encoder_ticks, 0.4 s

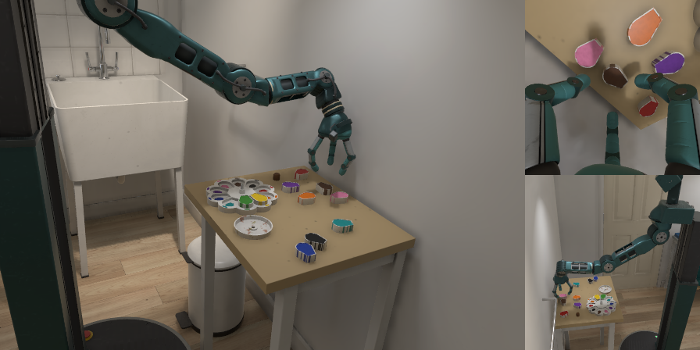R joints -12 52 44 -38 -83 -109, 659 54 888, 0 0 -100, -52 85 0, 68, tips 0 -43 152, 37 21 152, -37 21 152. Torso joints 672. Base. Camera 127 -958 1344, 28 87 -41, 96 -28 7
1912,2643,2547,1618,1106,808,68,0,-43,152,37,21,152,-37,21,152,672,0,0,2048

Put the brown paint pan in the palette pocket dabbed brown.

1911,2643,2557,1619,1099,802,68,0,-43,152,36,21,152,-37,21,152,633,0,0,2048
